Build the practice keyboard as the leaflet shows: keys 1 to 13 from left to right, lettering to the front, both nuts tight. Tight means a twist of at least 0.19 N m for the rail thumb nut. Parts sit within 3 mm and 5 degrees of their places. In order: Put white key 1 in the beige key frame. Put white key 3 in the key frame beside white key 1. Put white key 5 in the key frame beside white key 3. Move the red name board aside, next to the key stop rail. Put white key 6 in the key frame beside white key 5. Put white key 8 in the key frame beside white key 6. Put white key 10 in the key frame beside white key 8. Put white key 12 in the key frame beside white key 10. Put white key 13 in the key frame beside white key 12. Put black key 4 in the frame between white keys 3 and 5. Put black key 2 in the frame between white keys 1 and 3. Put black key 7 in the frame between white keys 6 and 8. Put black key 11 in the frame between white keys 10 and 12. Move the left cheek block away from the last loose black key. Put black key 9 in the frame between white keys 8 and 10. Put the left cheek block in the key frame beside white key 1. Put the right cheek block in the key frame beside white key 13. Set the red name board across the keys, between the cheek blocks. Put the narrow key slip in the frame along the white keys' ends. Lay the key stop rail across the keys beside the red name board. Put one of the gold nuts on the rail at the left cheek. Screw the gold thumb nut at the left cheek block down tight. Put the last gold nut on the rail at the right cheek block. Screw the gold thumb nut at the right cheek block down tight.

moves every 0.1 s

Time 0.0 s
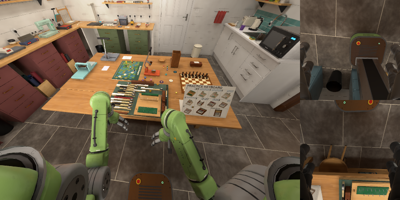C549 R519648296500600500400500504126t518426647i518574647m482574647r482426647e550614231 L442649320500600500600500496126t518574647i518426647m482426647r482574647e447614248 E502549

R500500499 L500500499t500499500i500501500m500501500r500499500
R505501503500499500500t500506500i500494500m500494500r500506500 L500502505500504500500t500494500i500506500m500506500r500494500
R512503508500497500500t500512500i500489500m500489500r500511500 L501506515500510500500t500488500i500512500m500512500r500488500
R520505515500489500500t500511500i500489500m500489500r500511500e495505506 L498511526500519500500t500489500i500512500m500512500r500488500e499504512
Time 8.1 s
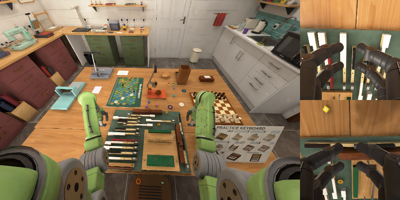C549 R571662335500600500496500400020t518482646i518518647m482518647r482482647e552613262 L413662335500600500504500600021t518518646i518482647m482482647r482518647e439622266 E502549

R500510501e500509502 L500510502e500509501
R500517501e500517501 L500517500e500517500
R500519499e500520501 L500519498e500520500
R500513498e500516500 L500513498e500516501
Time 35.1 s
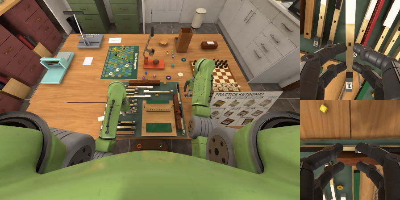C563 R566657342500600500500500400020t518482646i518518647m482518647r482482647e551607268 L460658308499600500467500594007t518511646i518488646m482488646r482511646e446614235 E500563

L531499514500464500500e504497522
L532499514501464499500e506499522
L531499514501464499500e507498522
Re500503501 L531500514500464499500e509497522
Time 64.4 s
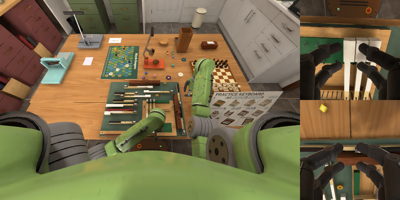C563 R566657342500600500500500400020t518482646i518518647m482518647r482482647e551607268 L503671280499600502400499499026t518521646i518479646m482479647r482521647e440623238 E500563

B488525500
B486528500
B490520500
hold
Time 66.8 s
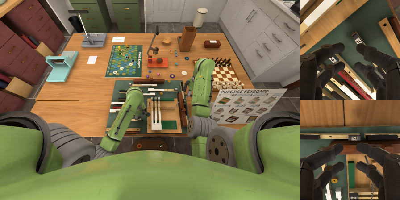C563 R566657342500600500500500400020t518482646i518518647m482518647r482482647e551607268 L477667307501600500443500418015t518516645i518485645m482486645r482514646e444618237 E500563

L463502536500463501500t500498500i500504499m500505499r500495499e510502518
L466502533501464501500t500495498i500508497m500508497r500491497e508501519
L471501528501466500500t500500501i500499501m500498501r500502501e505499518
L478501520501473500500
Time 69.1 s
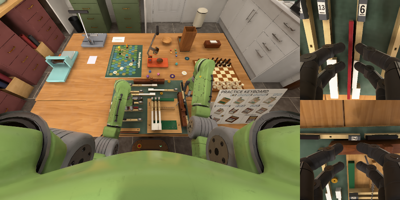C563 R566657342500600500500500400020t518482646i518518647m482518647r482482647e551607267 L459677324500600500501500400015t518516647i518484647m482484647r482516647e448621248 E500563

L500515499
L500512499
L500507499
hold
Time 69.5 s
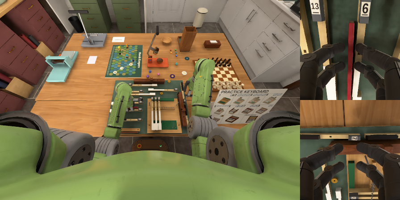C563 R566657342500600500500500400020t518482646i518518647m482518647r482482647e551607267 L459682324500600500501500400015t518516647i518484647m482484647r482516647e448623247 E500563

hold
Lt500497500i500503500m500503500r500497500
Lt500495500i500505500m500505500r500495500
Lt500495500m500505500r500494500
Lt500495500i500505500m500505500r500494500
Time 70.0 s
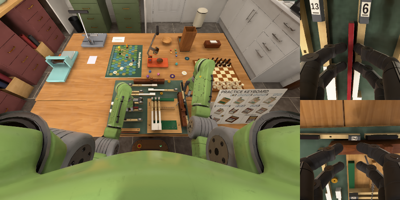C563 R566657342500600500500500400020t518482646i518518647m482518647r482482647e551607267 L459682324500600500501500400008t518512647i518488647m482488647r482512647e448623247 E500563

Lt500495500i500505500m500505500r500494500
Lt500499499i500501499m500502499r500498499
Lt500493496i500510495m500511495r500489495
Lt500487493i500519490m500520490r500481490
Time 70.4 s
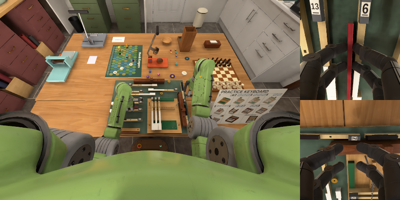C563 R566657342500600500500500400020t518482646i518518647m482518647r482482647e551607267 L459682324500600500501500400005t518510647i518489646m482489647r482510647e448623247 E500563

Lt500483491i500524487m500525486r500475486
Lt500484492m500524487
Li500523488
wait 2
L499490499
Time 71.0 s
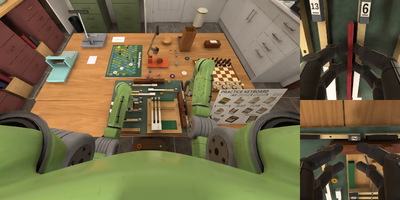C563 R566657342500600500500500400020t518482646i518518647m482518647r482482647e551607267 L459682324500600500501500400002t518509646i518491646m482491646r482509646e448623247 E500563

L500478498
L500467494
L500463487
L500472470
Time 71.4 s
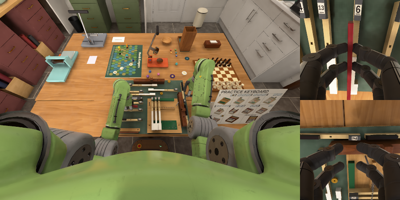C563 R566657342500600500500500400020t518482646i518518647m482518647r482482647e551607267 L459670321500600501501501400002t518509646i518491646m482491646r482509646e448618245 E500563

L500486454e493493460
L500496445
L500501445
L500509450
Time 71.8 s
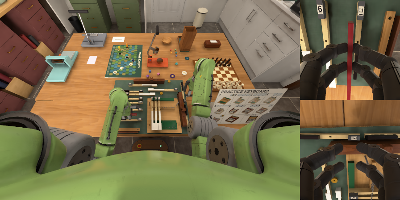C563 R566656342500600500500500400020t518482646i518518647m482518647r482482647e551607268 L459666301500600501501501400002t518509646i518491646m482491646r482509646e444615226 E500563

L500517458
L500524475
L500526490
L500523498
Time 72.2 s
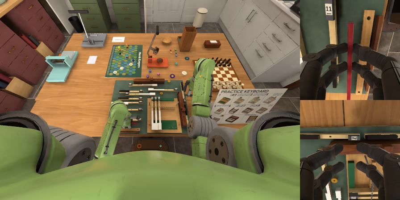C563 R566656342500600500500500400020t518482646i518518647m482518647r482482647e551607268 L460674290500600501501501400002t518509646i518491646m482491646r482509646e440618216 E500563

L500517499
L500512499
L500509498
L500505498
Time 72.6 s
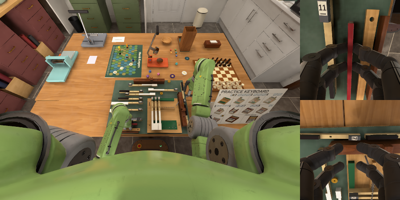C563 R566656342500600500500500400020t518482646i518518647m482518647r482482647e551607268 L460681290500600500501500400002t518509646i518491646m482491646r482509646e440619215 E500563

hold
hold
L499500500t500488495i500517492m500518491r500482491
Lt500496499i500506498m500506498r500493498
Lt500501500i500499500m500499500r500501500
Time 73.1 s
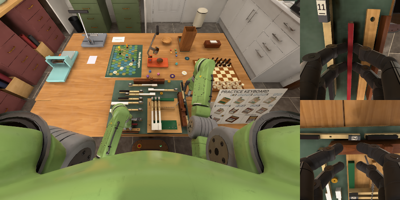C563 R566656342500600500500500400020t518482646i518518647m482518647r482482647e551607268 L460682290500600500501500400003t518509646i518490646m482490646r482509646e440620215 E500563

L500499499t500501500i500499500m500499500r500501500
Lt500502499i500498499m500499499r500502499
Lt500502499i500498499m500498499r500502499
Lt500502500i500498500m500498500r500502500
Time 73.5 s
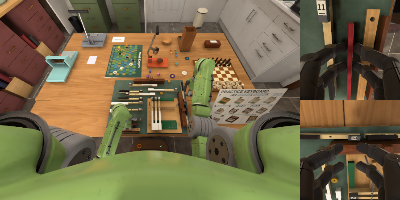C563 R566656342500600500500500400020t518482646i518518647m482518647r482482647e551607268 L460682290500600500501500400007t518512646i518488646m482488646r482511647e440620215 E500563

Lm500498500
Lt500501500r500502500
Lt500501500i500499500m500498500r500502500
Lt500501500i500499500
hold
Lt500501500r500501500
L500498499
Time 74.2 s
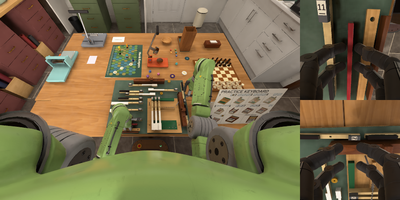C563 R566656342500600500500500400020t518482646i518518647m482518647r482482647e551607268 L460682290500600500501500400012t518514646i518486646m482485646r482514646e440620215 E500563

L500490500
L500480502e501501504
L500477508500505500500
L500479514499513500500
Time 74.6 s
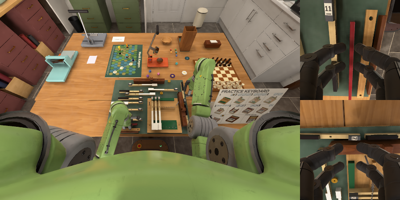C563 R566656342500600500500500400020t518482646i518518647m482518647r482482647e551606268 L460674291500600500498500400013t518515646i518486646m482485646r482515646e441619217 E500563

L500487513499524500500
L500494509500534500500t500504500i500496500m500497500r500503500
L499499505500539501500
L500499505500540500500r500503500
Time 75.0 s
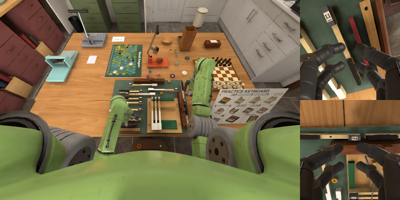C563 R566656342500600500500500400020t518482646i518518647m482518647r482482647e551606268 L459671296500600500456500410018t518517646i518483646m482483646r482517646e442621222 E500563

L500499507500540500500
L500499509500540500500
L499499511500540500500
L499500511500540500500
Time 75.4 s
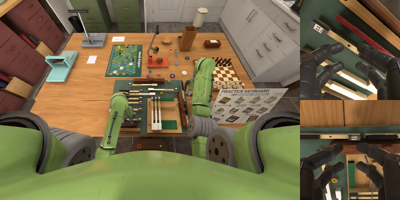C563 R566656342500600500500500400020t518482646i518518647m482518647r482482647e551606268 L459671300500600500414500450021t518519646i518482646m482482646r482518646e444624226 E500563

L500499512500540500500
L500499512500540501500
L500499512500540501500
L500499512500540500500
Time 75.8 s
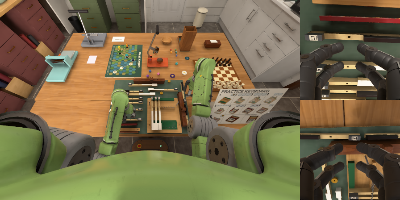C563 R566656342500600500500500400020t518482646i518518647m482518647r482482647e551606268 L459671305500600500400500506021t518519646i518482646m482482646r482518646e445627232 E500563

L499499512500540500500
L499499512500540500500
L500499512500540500500
L500499512500540500500
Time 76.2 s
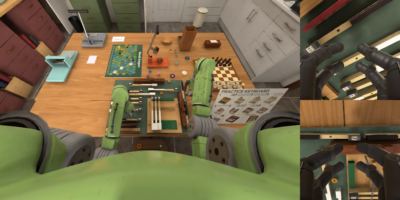C563 R566656342500600500500500400020t518482646i518518647m482518647r482482647e551606268 L459671311500600500420500560021t518519646i518482646m482482646r482518646e446629238 E500563

L499499509500540500500e502501510
L500499506500540500500e501499507
L500500504501539500500e501499504
L500500503501537500500
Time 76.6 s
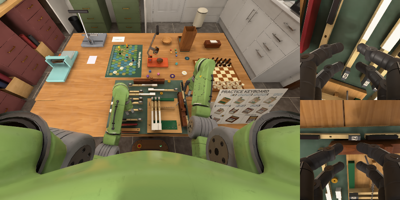C563 R566656342500600500500500400020t518482646i518518647m482518647r482482647e551607267 L459671314500600500459500591021t518519646i518482646m482482646r482518646e447630241 E500563

L499499506500531500500
L499501508500524500500e501500509
L499505510500513500500
L500508510
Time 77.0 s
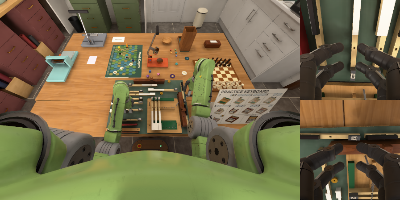C563 R566657342500600500500500400020t518482646i518518647m482518647r482482647e551607267 L459673317500600500500500600021t518519646i518482646m482482646r482518646e448631244 E500563

L500506506
hold
L500499499
hold
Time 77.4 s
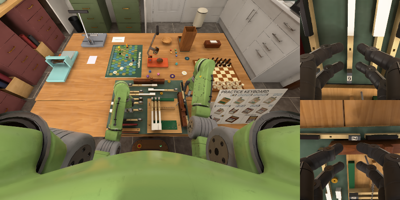C563 R566657342500600500500500400020t518482646i518518647m482518647r482482647e551607267 L459674319500600500500500600021t518519646i518482646m482482646r482518646e448632246 E500563

L500501499
L499509500
L499516500
L499519499
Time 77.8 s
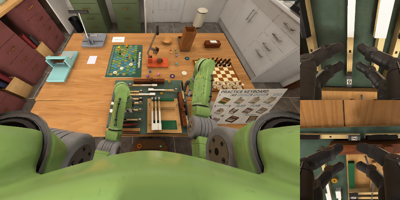C563 R566657342500600500500500400020t518482646i518518647m482518647r482482647e551607267 L459678319500600500500500600021t518519646i518482646m482482646r482518646e448633246 E500563

L499517499
L499515499
L500512499
L500507499
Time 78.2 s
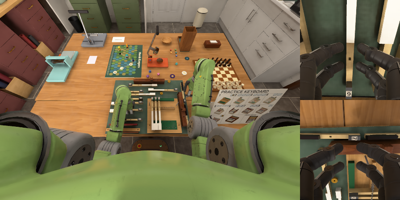C563 R566657342500600500500500400020t518482646i518518647m482518647r482482647e551607267 L459684319500600500500500600021t518519646i518482646m482482646r482518646e448635245 E500563

hold
hold
Lt500498500i500501500m500502500r500497500
Lt500496500i500504500m500504500r500495500
L500500499
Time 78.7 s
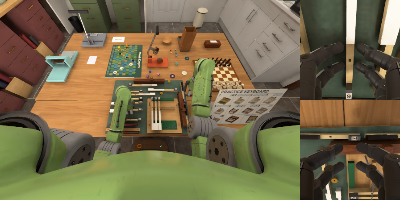C563 R566657342500600500500500400020t518482646i518518647m482518647r482482647e551607267 L459685319500600500500500600018t518517646i518483646m482483646r482516647e448635244 E500563

Lt500496500m500504500r500495500
Lt500496500i500504500m500504500r500495500
Li500504501m500504501r500495500
Lt500501500m500499500r500500499
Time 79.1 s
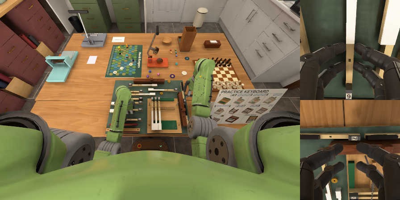C563 R566657342500600500500500400020t518482646i518518647m482518647r482482647e551607267 L459685319500600500500500600011t518513646i518486646m482486647r482513647e448635244 E500563

Lt500497499i500504499m500505498r500494498
Lt500491496i500513493m500514493r500485493
Lt500484493i500521488m500523489r500476488
Lt500484492i500523488m500524488r500475487
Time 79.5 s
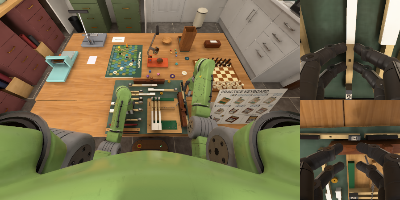C563 R566657342500600500500500400020t518482646i518518647m482518647r482482647e551607267 L459685319500600500500500600008t518512646i518488646m482488646r482511646e448635244 E500563

Lt500485493i500522489
hold
hold
L500490499
L500479499
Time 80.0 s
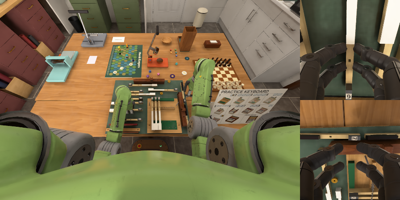C563 R566657342500600500500500400020t518482646i518518647m482518647r482482647e551607267 L459684319500600500500500600007t518511646i518488646m482488646r482511646e448635244 E500563

L500467499
L500459499
L502453499
L507453500500499500500
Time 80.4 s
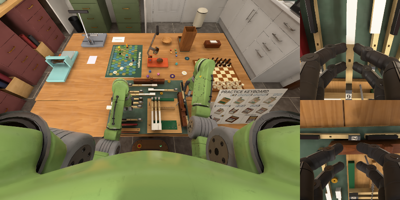C563 R566657342500600500500500400020t518482646i518518647m482518647r482482647e551607267 L459665319500600501500499600007t518511646i518488646m482488646r482511646e448629246 E500563

L515465500500490500500
L523480500499480500500
L533492500499473500500
L539497500500469500500
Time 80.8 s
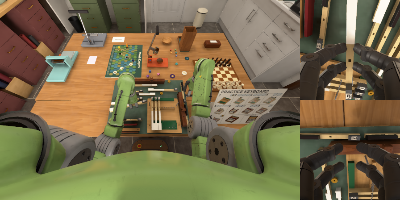C563 R566657342500600500500500400020t518482646i518518647m482518647r482482647e551607267 L471658320499600500471500596007t518511646i518488646m482488646r482511646e449620249 E500563

L543499500501467499500
L543499500501467499500
L543499500500467499500
L543500500500467499500
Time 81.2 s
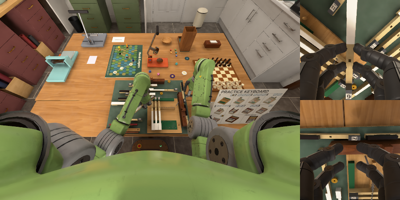C563 R566657342500600500500500400020t518482646i518518647m482518647r482482647e551607267 L489658320499600499430500571007t518511646i518488646m482488646r482511646e453616254 E500563

L543500500501467499500
L543499500501467499500t500485493i500521490
L543499500501467499500
L541499500500467499500
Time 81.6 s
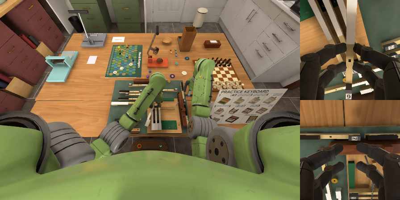C563 R566657342500600500500500400020t518482646i518518647m482518647r482482647e551607267 L507659320498600499405498531007t518511645i518488646m482488646r482511646e460611260 E500563

L533500500501469498500
L524502500501474498500
L518511499501484499500
L515519499
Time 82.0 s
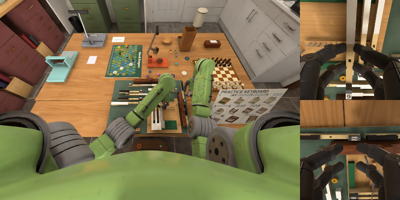C563 R566657342500600500500500400020t518482646i518518647m482518647r482482647e551607267 L517662320499600499400499500007t518511645i518488646m482488646r482511646e466609264 E500563

L508521499
L502517500
L499510500
hold
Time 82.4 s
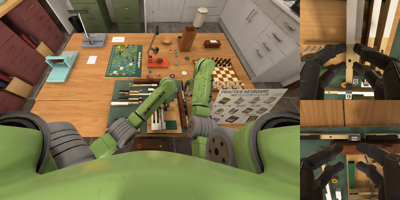C563 R566657342500600500500500400020t518482646i518518647m482518647r482482647e551607267 L518668320499600499400499500007t518511645i518488646m482488646r482511646e467612264 E500563

hold
hold
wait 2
L499500499
L499501499
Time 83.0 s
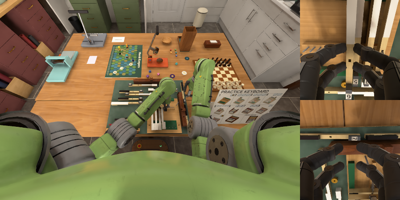C563 R566657342500600500500500400020t518482646i518518647m482518647r482482647e551607267 L518668320499600500400499500007t518511645i518488646m482488646r482511646e467612264 E500563

L499503498
L499503498501499500500
L498504499
L499504499i500520491r500475487
